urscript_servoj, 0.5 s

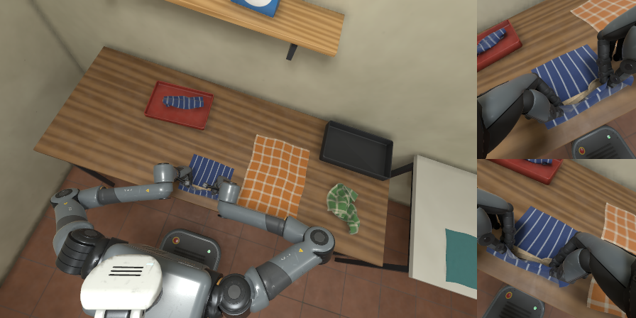R joints 70 64 -97 133 49 -55 104, 419 -47 58, -38 26 -89, 92 0 -39, 0, tips 16 38 124, 24 50 125, 6 49 125, -14 43 56. L joints 19 50 -48 132 37 -80 75, 414 77 47, -35 -27 -90, -93 1 36, 0, tips 16 -39 124, 24 -51 125, 6 -49 125, -14 -43 56. Torso joints 705. Base. Camera 201 -104 1146, 35 0 -94, 30 -95 11
servoj([1.2275, 1.1233, -1.6846, 2.3181, 0.8588, -0.9634, 1.8115]) # right
rq_move(255) # right
set_thumb([0.016, 0.038, 0.124]) # right
set_index([0.024, 0.050, 0.125]) # right
set_middle([0.006, 0.049, 0.125]) # right
set_ring([-0.014, 0.043, 0.056]) # right
servoj([0.3231, 0.8788, -0.8420, 2.3088, 0.6403, -1.3963, 1.3011]) # left
rq_move(255) # left
set_thumb([0.016, -0.039, 0.124]) # left
set_index([0.024, -0.051, 0.125]) # left
set_middle([0.006, -0.049, 0.125]) # left
set_ring([-0.014, -0.043, 0.056]) # left
set_torso([0.705])
set_base([0.000, 0.000, 0.0000])

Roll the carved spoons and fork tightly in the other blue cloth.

servoj([1.2963, 1.0332, -1.6290, 2.1075, 1.3339, -0.9634, 1.5378]) # right
set_thumb([0.018, 0.053, 0.119]) # right
set_index([0.023, 0.041, 0.121]) # right
set_middle([0.006, 0.041, 0.121]) # right
set_ring([-0.013, 0.042, 0.057]) # right
servoj([0.4614, 0.7961, -0.7874, 2.1106, 0.9493, -1.5158, 1.2222]) # left
rq_move(254) # left
set_thumb([0.018, -0.055, 0.119]) # left
set_index([0.023, -0.041, 0.121]) # left
set_middle([0.006, -0.042, 0.121]) # left
set_ring([-0.014, -0.043, 0.057]) # left
set_base([0.000, 0.000, 0.0002])
